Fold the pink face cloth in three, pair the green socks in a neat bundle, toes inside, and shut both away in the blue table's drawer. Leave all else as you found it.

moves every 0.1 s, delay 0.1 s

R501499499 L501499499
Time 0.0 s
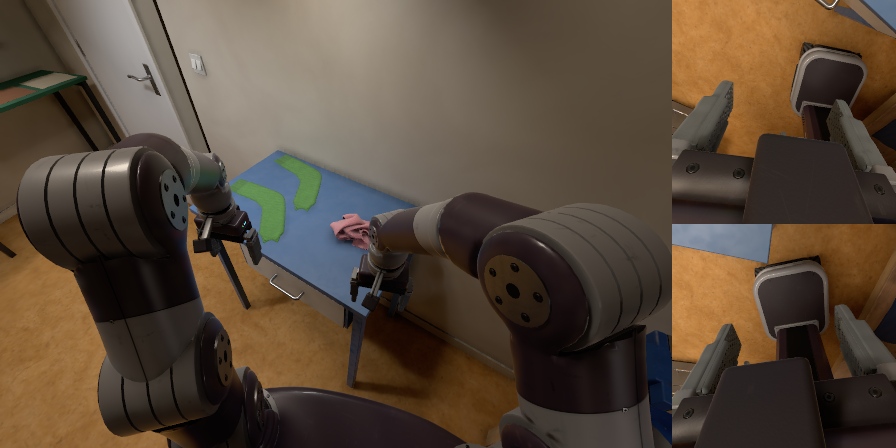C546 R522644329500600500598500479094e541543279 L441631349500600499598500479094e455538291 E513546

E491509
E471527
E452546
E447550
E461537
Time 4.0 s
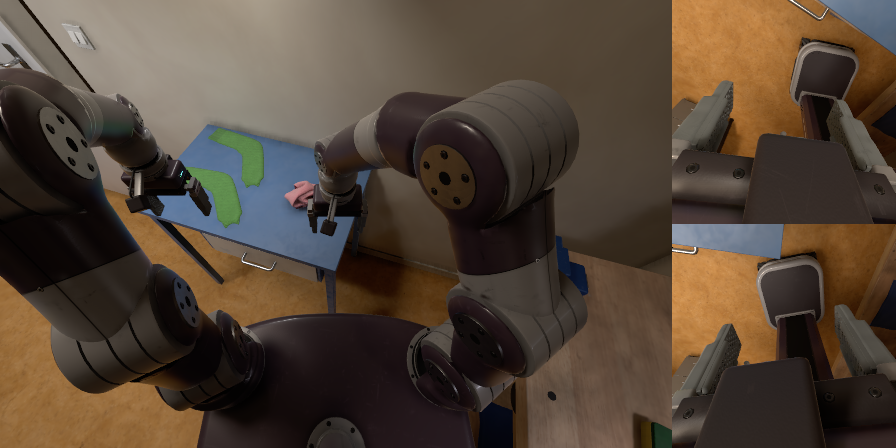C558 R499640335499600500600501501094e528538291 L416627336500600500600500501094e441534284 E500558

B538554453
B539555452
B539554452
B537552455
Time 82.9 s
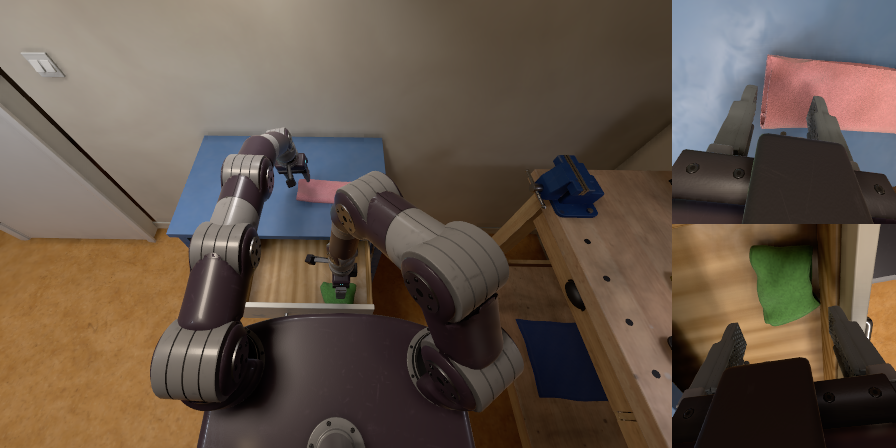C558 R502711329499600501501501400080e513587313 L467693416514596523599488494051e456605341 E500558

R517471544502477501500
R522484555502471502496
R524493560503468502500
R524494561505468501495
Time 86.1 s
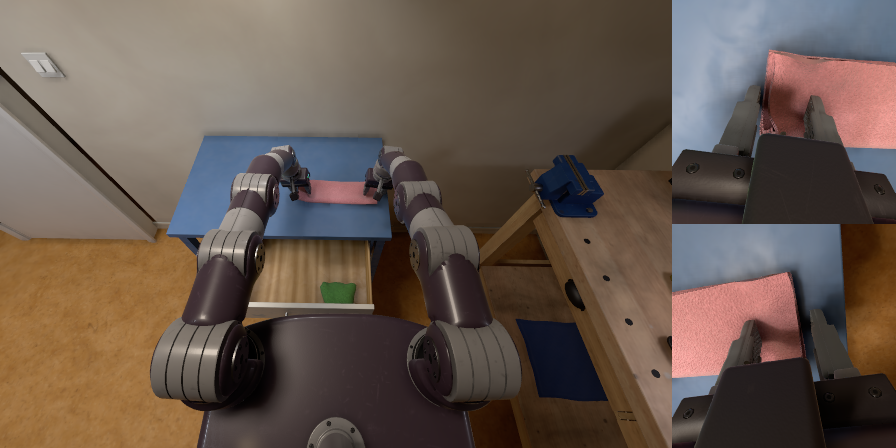C558 R531707414488597520599513497035e542621340 L468708414513597522599488494030e456618341 E500558

R492503497500500499490 L508500498501500500490
R491502498500500499491 L509500498501500500491
R491502498501500499493 L509500498501500500493
R493501497500500500494 L506499498499500500493
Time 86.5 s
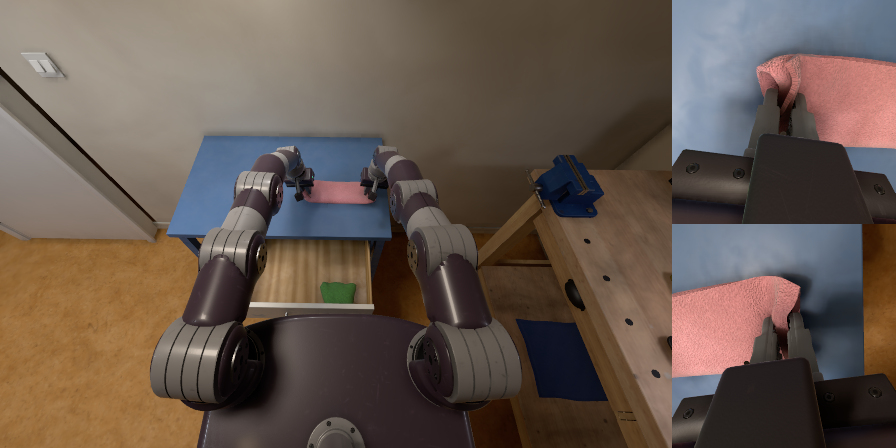C558 R528706414489597521599512497011e540621340 L472708414513596524599488494014e458616341 E500558

R495500497500500500495 L503497499498501501493
R497493497499500500495 L502490499
R497484497 L502482499499500500500
R498478498499500500500 L502476498499500500495
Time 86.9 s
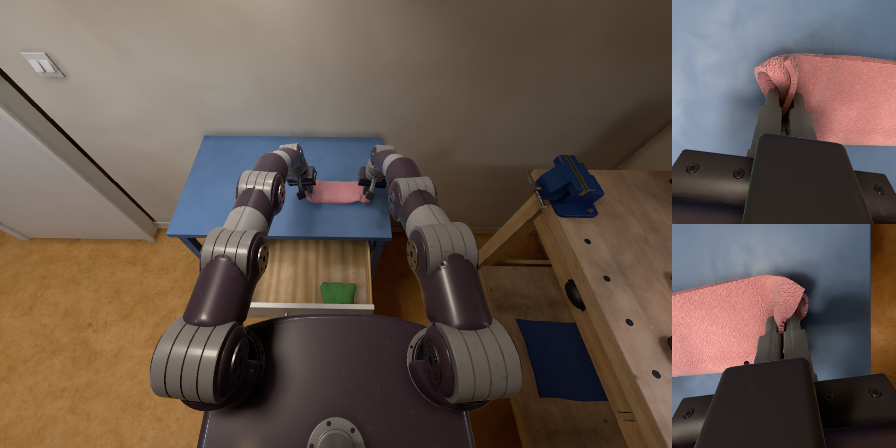C558 R526704414489597521599512496007e539618339 L473705413513597522599488494011e459616340 E500558

R498477498499500500500 L501477497499500500495
R499485498 L501485498499500500495
R499493498 L500494498499500500495
hold
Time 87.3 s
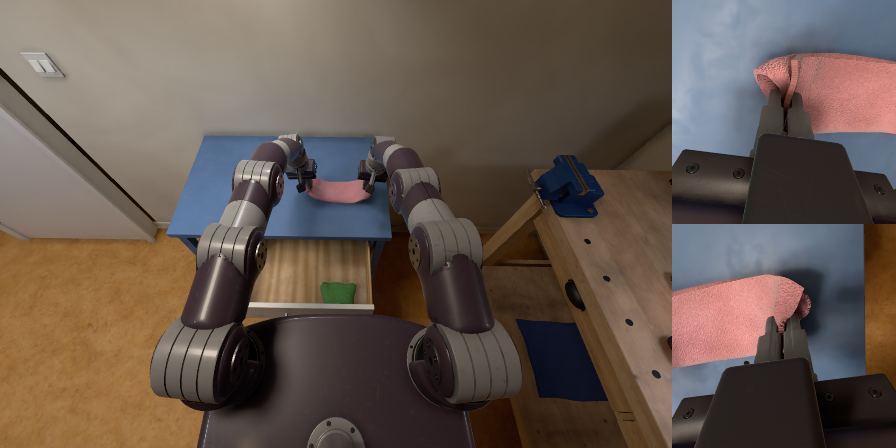C558 R525697414489597520599512496007e538612339 L474698413513597520599488494008e460609341 E500558

hold
hold
L500498498
hold
hold
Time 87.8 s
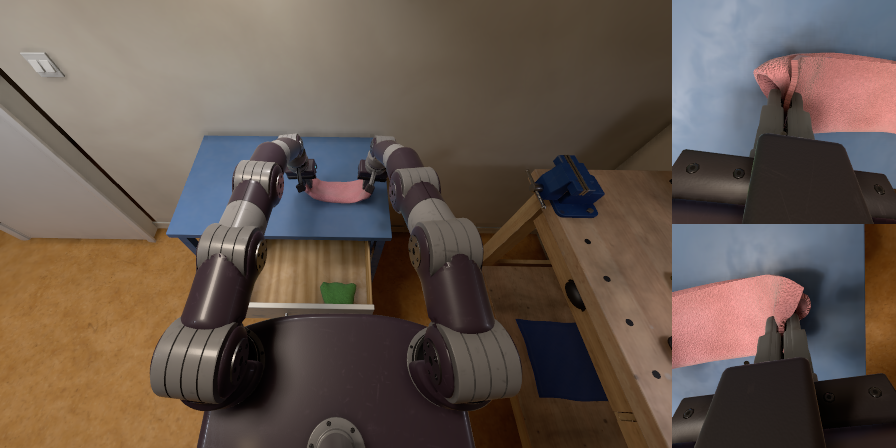C558 R525697413489597520599512496007e538611339 L474698413513597520599488494008e460609340 E500558

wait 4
R499499498
hold
hold
hold
R498486489 L495486490
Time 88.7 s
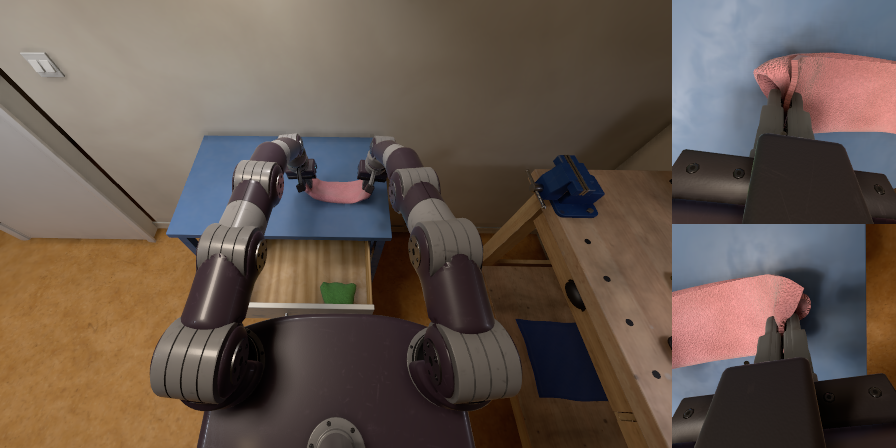C558 R525697413489597520599512496007e538611339 L474698413513597520599488494008e460609340 E500558

R494476478500499499500 L489476479501499501500
R487478463501499497500 L483479464502499502500
R481491452501499496500 L480492452501499503500
R478498448501499496500 L479498447500499503500
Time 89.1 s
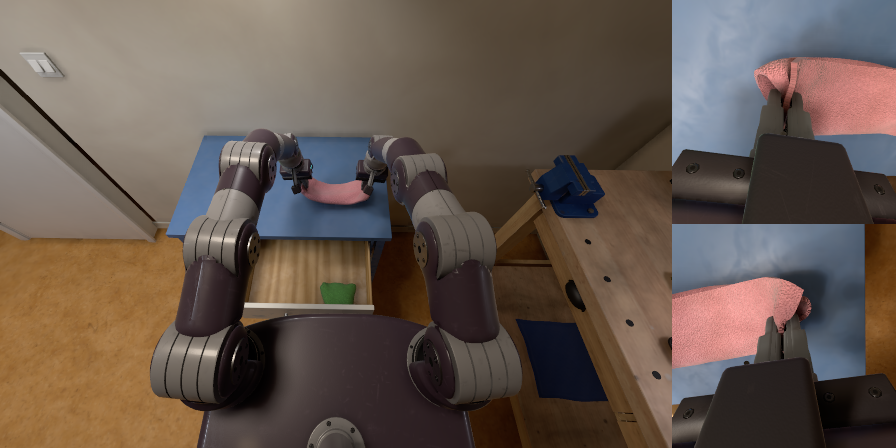C558 R523691406490597521599510497007e536597335 L470692406512597522599489495008e458592338 E500558

R478501448501499496500 L478500448500498503500
R479501448501499496500e483479474 L478501449500498505500
R479500448501499498500 L478501448500498507500
R479500448500499502500 L478501447501498506500
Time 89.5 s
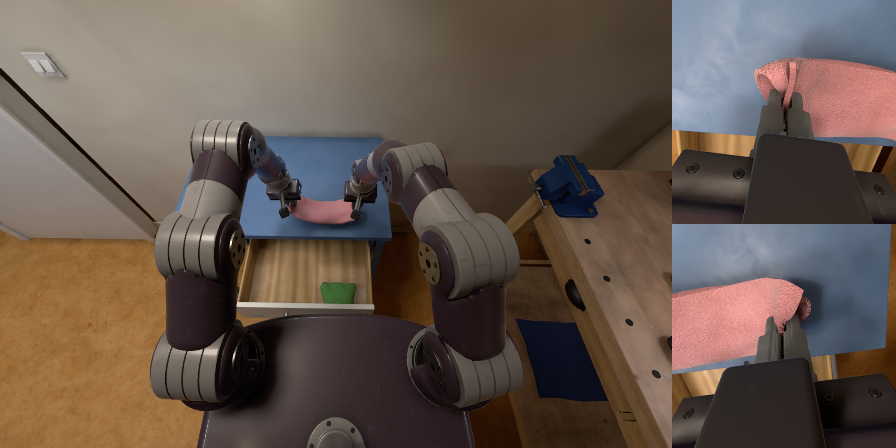C558 R514691385496597524600505498007e529584325 L461692385507597524600494497008e455578332 E500558

R479501448499498505500 L478501448501498505500
R479504449499498505500 L478504449
R481509452499498504500 L478510451500499502500
R484521462 L481522461500499501500
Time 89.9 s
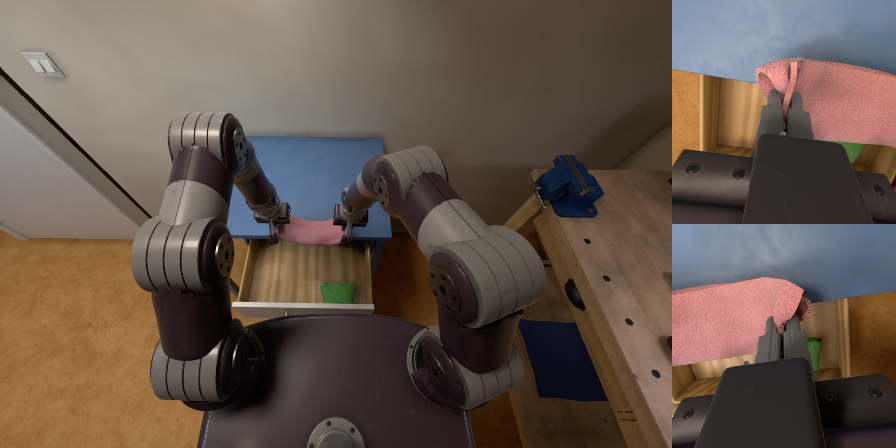C558 R505692365491597524600509500007e525578316 L453692365500597526600500499007e453570326 E500558

R489533474499499501500 L487534475500499501500
R494542486499499501500 L494542488
R498545495 L499544497
R499546498 L501544499
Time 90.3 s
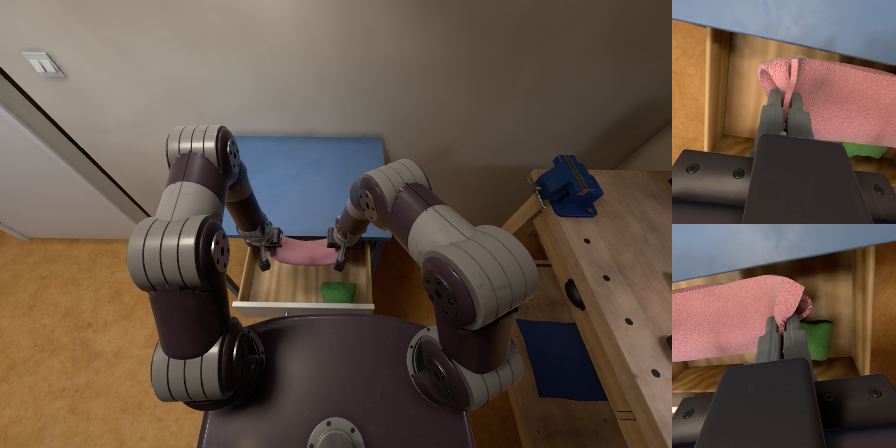C558 R501704354489597523599512501007e521585315 L448705353499597525600501500007e449580329 E500558

R499545499 L501543500
R499544500 L500543502
R500543503 L500543505
R500542504 L501542505
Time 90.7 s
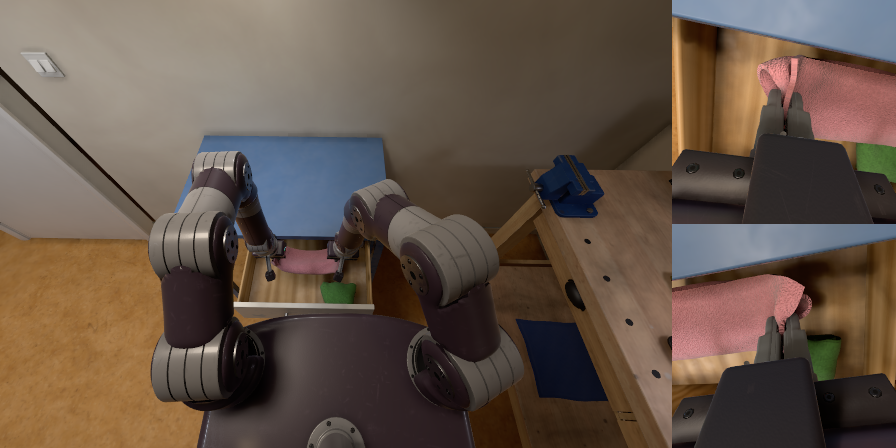C558 R501723354488597523599512501007e518602320 L448724353499597525600501500007e448598334 E500558

R501540504501500500500 L501539505
R501534502 L501532503
R501527500501500500511 L500525501501500501511
R503514500e499514505 L498513500
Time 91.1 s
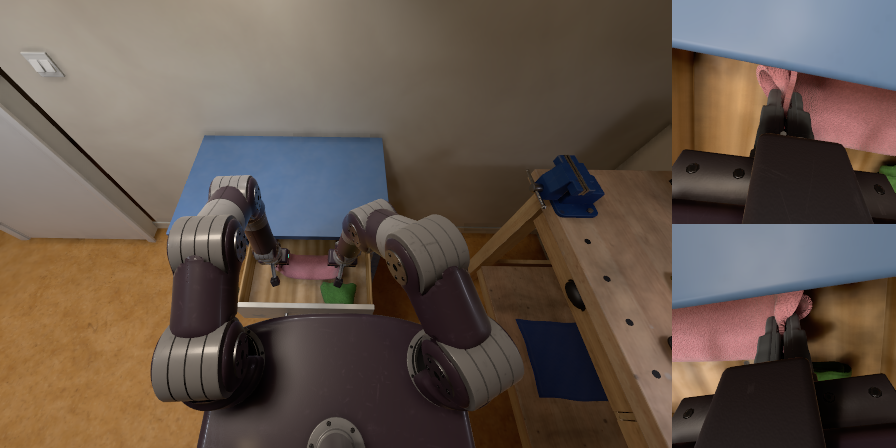C558 R501740355489597522599511501007e518618321 L448740355499597525600501500007e448615335 E500558

R506504499501500500519 L495504500501500501518
R506499499 L494499501
R506499499 L494498500
R504499499
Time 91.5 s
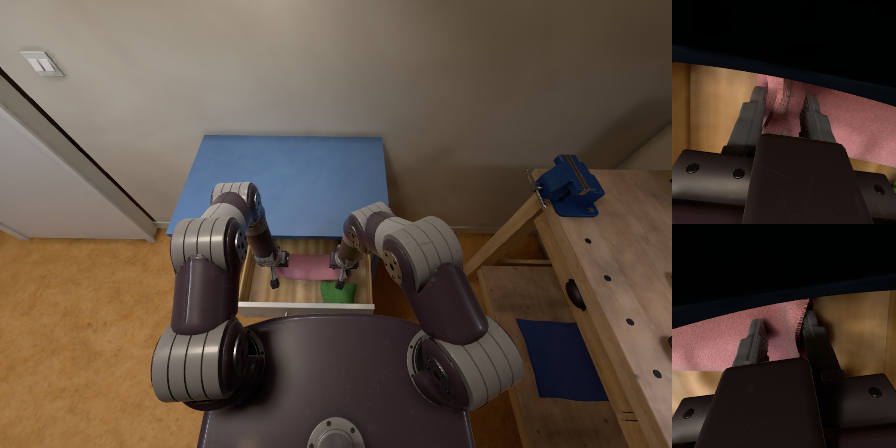C558 R502743355489597523599511501036e518621323 L446743355498597526600502500037e447618335 E500558

hold
R501499500
hold
hold
hold
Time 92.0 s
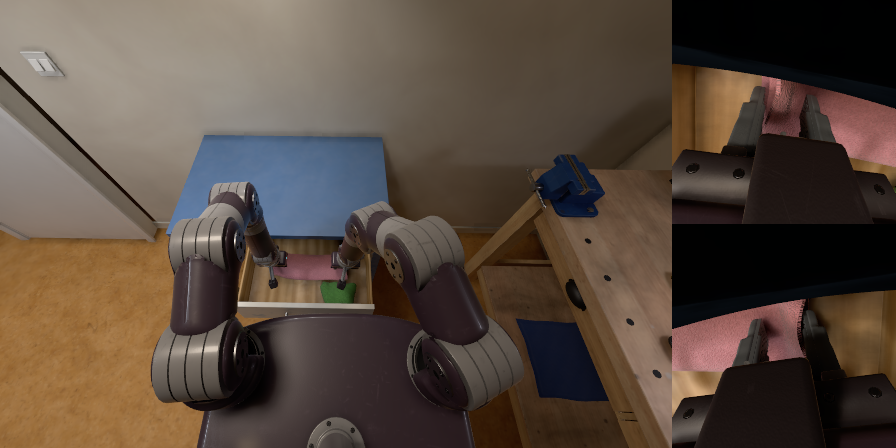C558 R503743356489597523599511501036e519621323 L445743356498597526600502500037e446618335 E500558

hold
L500499500
hold
R500500500
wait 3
R503480497 L498480497
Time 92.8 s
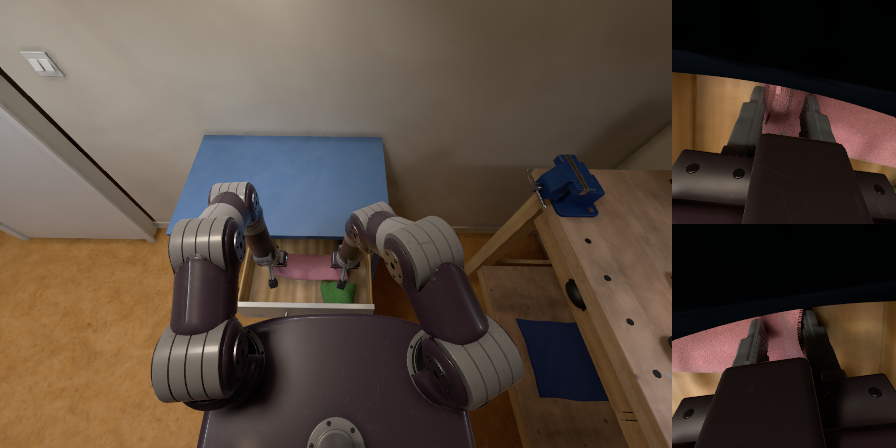C558 R503743356489597523599511501036e519621323 L445743356498597526600502500037e446618335 E500558

R505460495 L496460495
R504446492 L497446492
R502443490 L499443490499500501500
R500440490 L501441488
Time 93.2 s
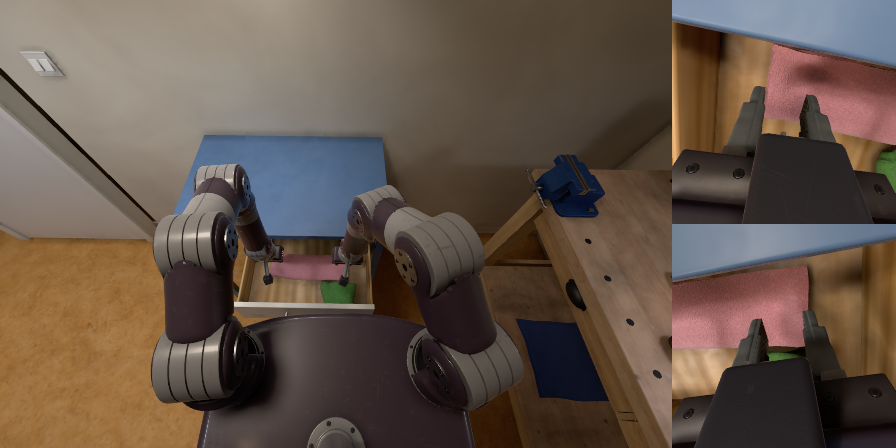C558 R505727353488596524599512501036e519607322 L444727354498596526600502500037e445605334 E500558

R500442490 L503442486498500500496
R500452491 L510448476495500499500
R500463493 L519457464490500498494
R500479496 L528471454486500498500
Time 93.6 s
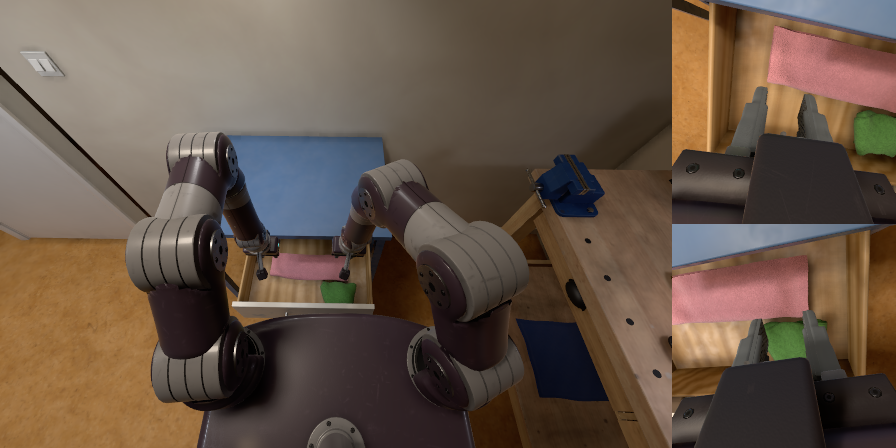C558 R505705350488596524599512501036e521585317 L446704346498598522600502500026e447581329 E500558

R500491498 L533482448483500499494
R501496496498498499500 L534490444482500500500
R502491491497496498507 L532493442482500501496
R506478478494491495500e498474498 L523502441483500502500e519497495
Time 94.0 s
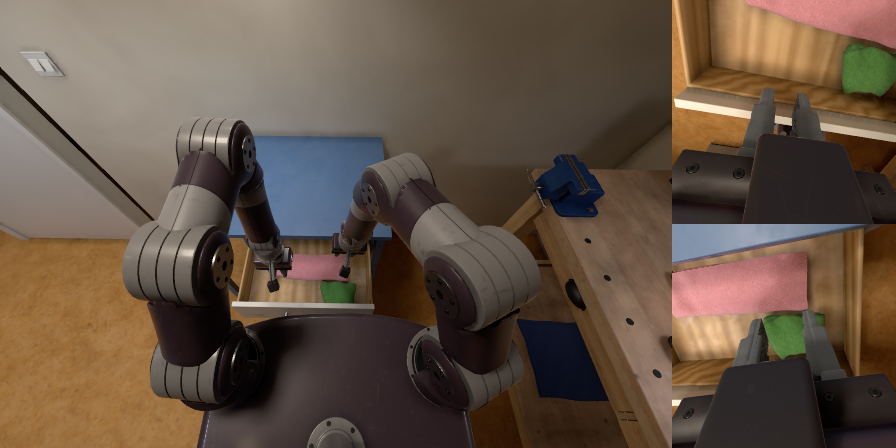C558 R505701349489597522599511503039e521580315 L459697325499600500600501500016e457570323 E500558

R508465465490485492507 L513510442485500503500
R510459456486481491500 L505516447488500504500
R510460456485480491500 L500518453490500504500
R506473471490487495500 L499511471493500502500
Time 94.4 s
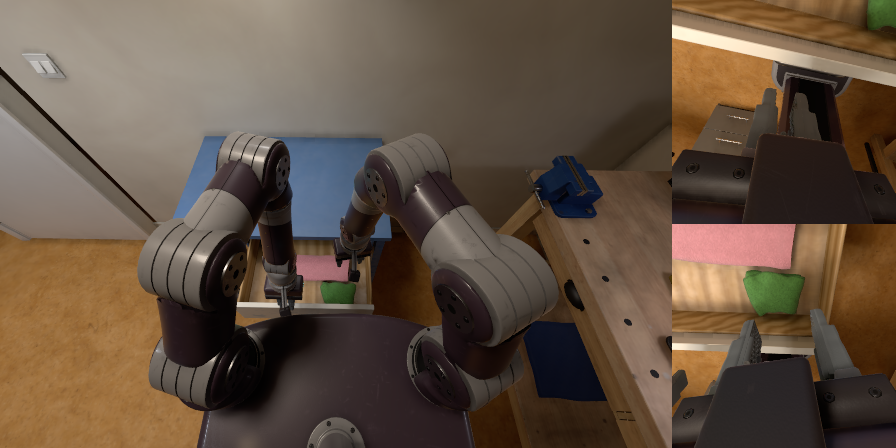C558 R508688335496600507597502523050e521568311 L464703303493598481600507499017e469576322 E500558

R503489488 L499503488497500500497
R501499497498499499500 Le500500506
R500500499 Le501501510
L500499500500500500500
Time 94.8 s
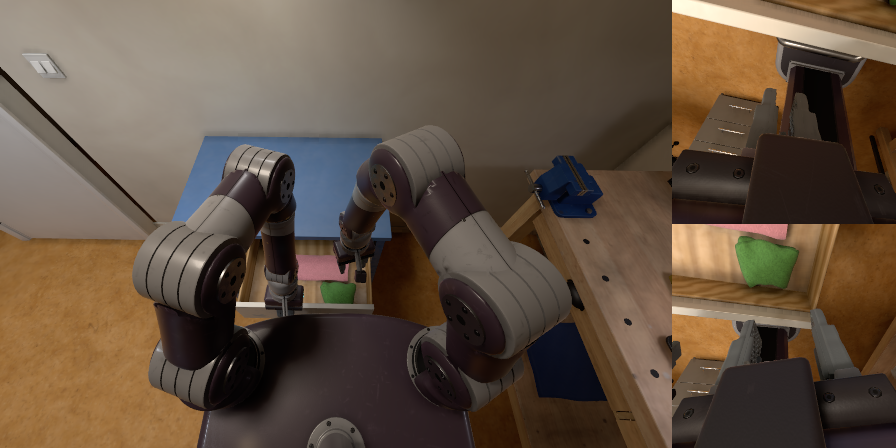C558 R510684330500600500595500531050e522562307 L464705298493597477600507499017e471580320 E500558

hold
Le505503512
hold
hold
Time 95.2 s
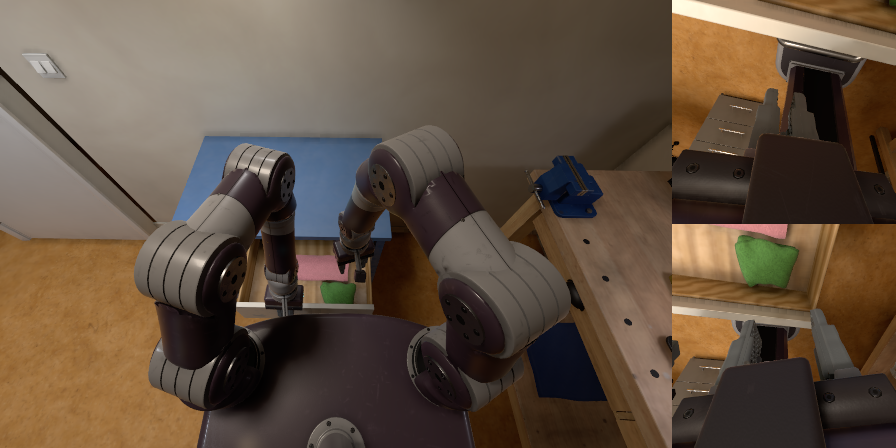C558 R510684330500600500595500531050e522562307 L464705298493597477600507499014e471580320 E500558

hold
Re500500499 L500518500e505521516
L500536501
L500542504501500499500
